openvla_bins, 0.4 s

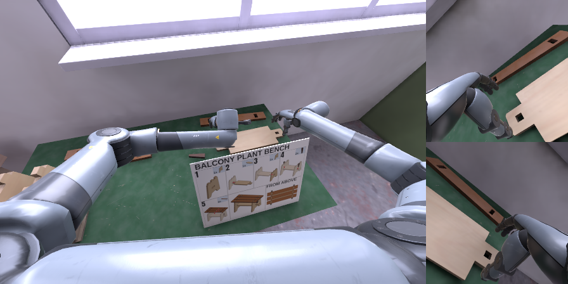R 366 -85 783, -1 59 81, -25 -78 57, 84, tips 17 -4 123, 28 97 125, 6 97 125, -17 97 121. L 37 -48 715, 0 59 80, 27 78 -57, 84, tips 17 3 124, 28 -97 125, 6 -97 125, -17 -97 121. Base. Camera 1437, 0 -59 -81

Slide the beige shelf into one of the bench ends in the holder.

128 128 128 128 128 128 223 128 128 128 128 128 128 128 128 128 128 128 128 137 145 139 131 129 131 222 128 128 128 128 128 128 128 128 128 128 128 128 128 128 128
